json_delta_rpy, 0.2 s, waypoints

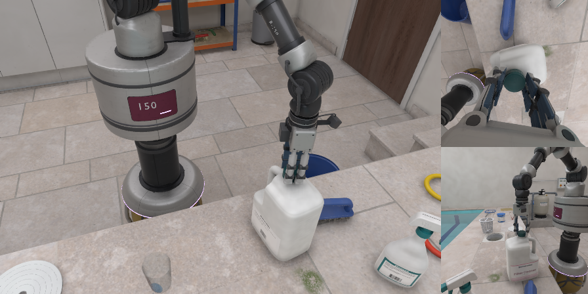R 513 298 289, 0 0 -100, 94 -33 0, 44. Camera 1025 -65 898, -71 23 -66, 31 95 0

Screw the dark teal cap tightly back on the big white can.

{"arm": {"position": {"x": -1.1, "y": -0.6, "z": -2.0}, "rotation": {"roll": 0.1, "pitch": 0.5, "yaw": -8.0}, "grip": 0.29}}
